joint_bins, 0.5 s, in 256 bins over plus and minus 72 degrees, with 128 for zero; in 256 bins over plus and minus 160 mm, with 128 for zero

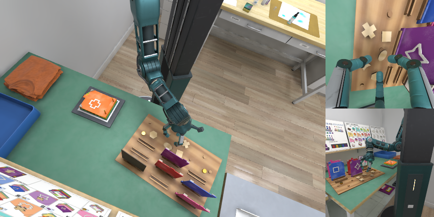R joints -100 11 96 29 -105 78, -14 383 89, 13 25 -96, 88 42 23, 46, tips 0 -31 152, 27 15 152, -27 16 152. Torso joints 836. Base. Camera 215 558 863, -25 -39 -89, -95 26 15

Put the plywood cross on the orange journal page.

123 151 82 142 149 147 78 128 128 128 128 128 128 128 128 128 128 128 128 128
